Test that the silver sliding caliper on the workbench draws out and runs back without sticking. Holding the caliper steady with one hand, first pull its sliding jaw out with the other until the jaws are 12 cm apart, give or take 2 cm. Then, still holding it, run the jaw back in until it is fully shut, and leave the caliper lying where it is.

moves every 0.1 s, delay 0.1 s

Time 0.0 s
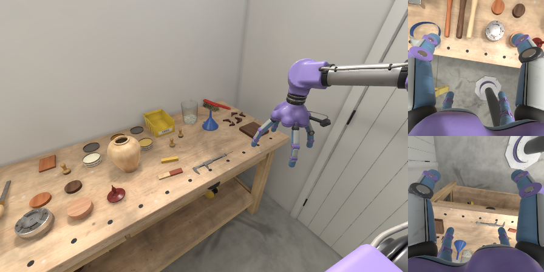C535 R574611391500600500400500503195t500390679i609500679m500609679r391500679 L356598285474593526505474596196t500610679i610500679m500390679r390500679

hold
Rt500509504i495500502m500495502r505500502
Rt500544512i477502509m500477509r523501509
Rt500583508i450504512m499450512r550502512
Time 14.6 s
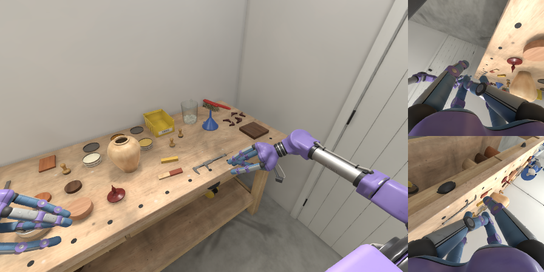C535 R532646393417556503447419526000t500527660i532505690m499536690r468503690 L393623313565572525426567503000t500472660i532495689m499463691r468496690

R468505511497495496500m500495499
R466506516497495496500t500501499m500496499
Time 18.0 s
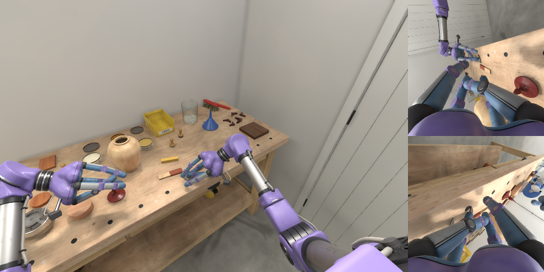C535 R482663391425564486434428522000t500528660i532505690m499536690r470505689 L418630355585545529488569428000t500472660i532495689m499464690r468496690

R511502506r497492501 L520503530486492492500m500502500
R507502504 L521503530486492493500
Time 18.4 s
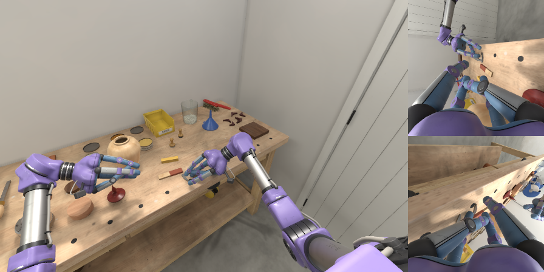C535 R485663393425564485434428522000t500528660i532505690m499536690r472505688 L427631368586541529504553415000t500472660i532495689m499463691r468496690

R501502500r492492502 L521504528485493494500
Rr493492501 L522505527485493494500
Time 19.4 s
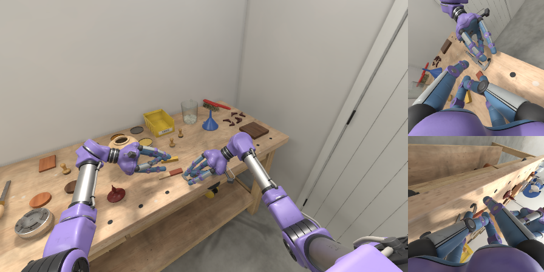C535 R485662393425564486434428521000t500528660i532505690m499536690r470504688 L452640393587544524529494405000t500472659i532495689m499465690r468496690

Rr489491503 L519519508485494500500t500499499m500503500
Rr488491503 L516517505487495500500t500498499m500504500
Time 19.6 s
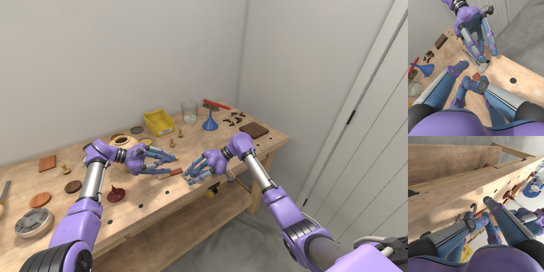C535 R485662393425564486434428521000t500528660i532505690m499536690r471504689 L456644395586546522533483407000t500472659i532495689m499464690r468496690

L511514503490496501500m500502500
L506510502494497501500t500498499m500504499
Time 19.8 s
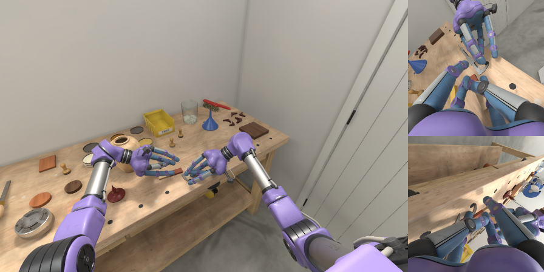C535 R485662393425564486434428521000t500528660i532505690m499536690r471504689 L459648396585548520536474410000t500472660i532495689m499464690r468496690

Rr487492502 L504505501497498501500t500499499
Lm500504499
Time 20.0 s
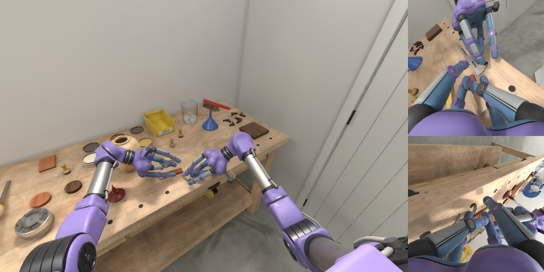C535 R485662393425564486434428521000t500528660i532505690m499536690r471503689 L460649396584550520538471412000t500472660i532495689m499464690r468496690

Rr486492502 Lm500503499
Rr486492503 Lm500502499
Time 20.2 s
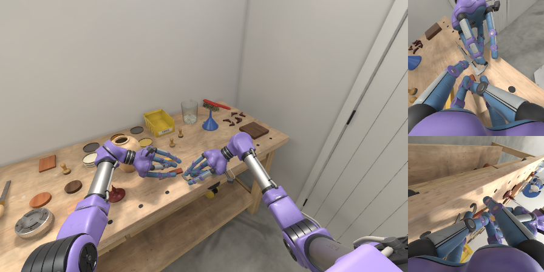C535 R485662393425564486434428521000t500528660i532505690m499536690r470504689 L461650396584550520538471412000t500472660i532495689m499464690r468496690

hold
Rr486492503 L502502501
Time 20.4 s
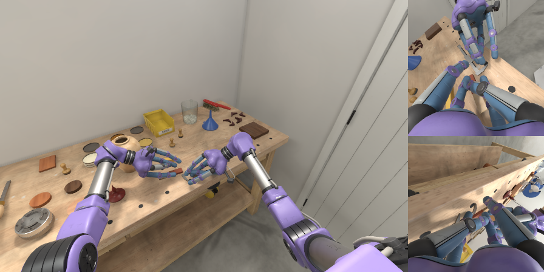C535 R485662393425564486434428521000t500528660i532505690m499536690r469504689 L461650396584550520538471412000t500472659i532495689m499464690r468496690

Rr485492502 L507503503500500499500t500497497m500503500
Rr489492502 L515505505500499498500
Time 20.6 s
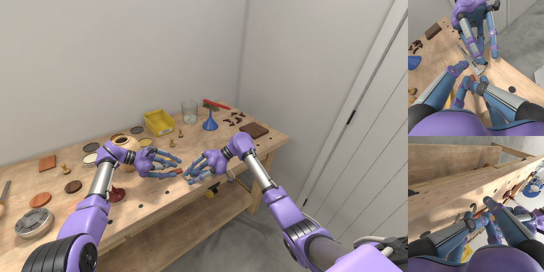C535 R485662393425564486434428521000t500528660i532505690m499536690r469504690 L461650396584550520538471412000t500471659i532495689m499464690r468496690

Rr492492501 L522507508500498498500t500499500
Rr495491500 L523510508t500501500m500502500
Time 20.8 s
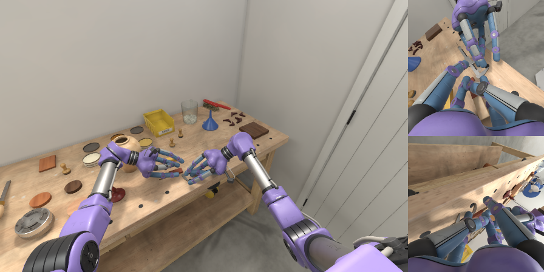C535 R485662393425564486434428521000t500528660i532505690m499536690r469504690 L465651397585549521539470413000t500471659i532495689m499463690r468496690

Rr491491501 L516511506t500500499m500503499
Rr486491502 L507512502501499500500
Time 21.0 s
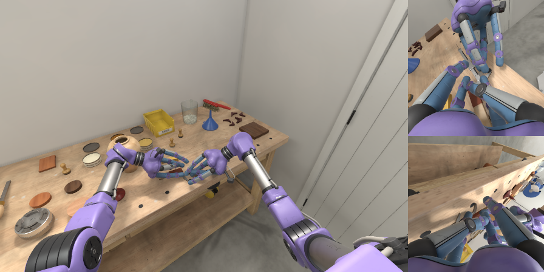C535 R485662393425564486434428521000t500528660i532505690m499536690r468504690 L470653399585548521539470413000t500472660i532495689m499462691r468496690

Rr486491502 L501511501t500498499
L500511500t500498499m500501500
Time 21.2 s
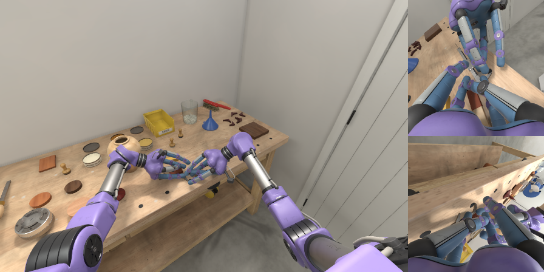C535 R485662393425564486434428521000t500528660i532505690m499536690r467504690 L471656399585548522539470413000t500472659i532495689m499464690r468496690

L499509501t500503503m500501500
Rr489491502 L500508500t500500499
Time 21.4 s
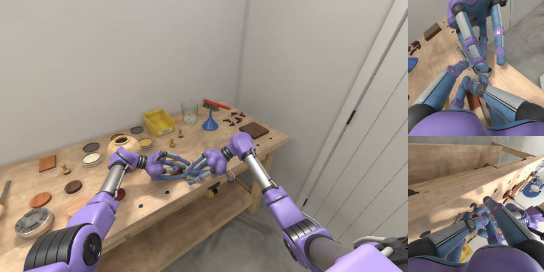C535 R485662393425564486434428521000t500528660i532505690m499536690r467504689 L471657399585547522539470413000t500471659i532495689m499463690r473498688

Rr486491502 Lt500500499m500502500r493498502
Lt500501501r491497502
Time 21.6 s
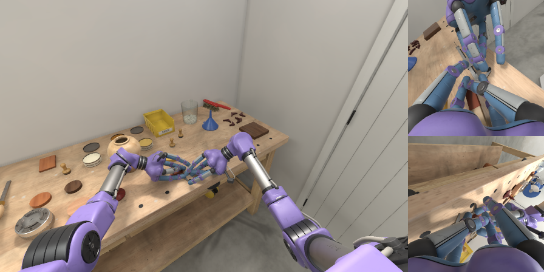C535 R485662393425564486434428521000t500528660i532505690m499536690r466504689 L471658399585547522539470413000t500472660i532495689m499463690r476499687

Lm500503500r490496503
Rr485491503 Lt500501502m500505499r489495503
R502504502 L501504500t500501502m500505499r488495503
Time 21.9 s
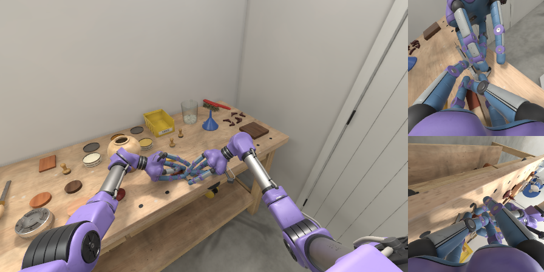C535 R485662393425564486434428521000t500528660i532505690m499536690r466504689 L471658399585548522539470413000t500473661i532495689m499463691r476499688

R506504505r486491503 Lt500499499r489494502
R511504510r490491502 L500505500t500496497r487494503
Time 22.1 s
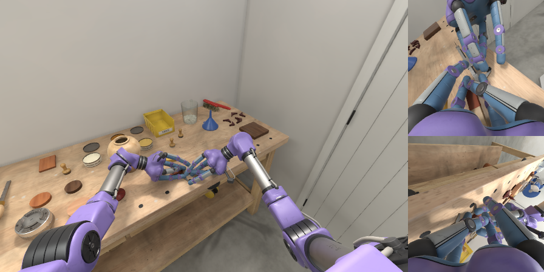C535 R485662393425564486434427521000t500528660i532505690m499536690r465504690 L471658399585548522539470413000t500474662i532495689m499464690r476499688

R518504514r492490502 Lt500499499r487493503
R522504517r494489501 Lt500499499r484493503
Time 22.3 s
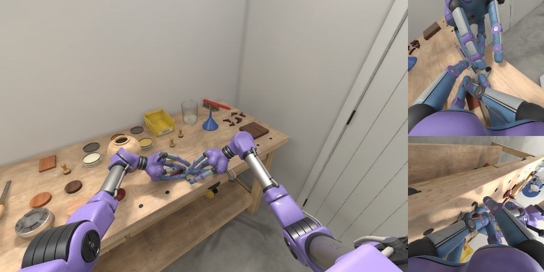C535 R487662394425564486434427521000t500528660i532505690m499536690r464505690 L471659399585547522539470413000t500473661i532495689m499464690r477499687

R525504517r494489501 Lr482492503
R525504517 L500504500t500497497
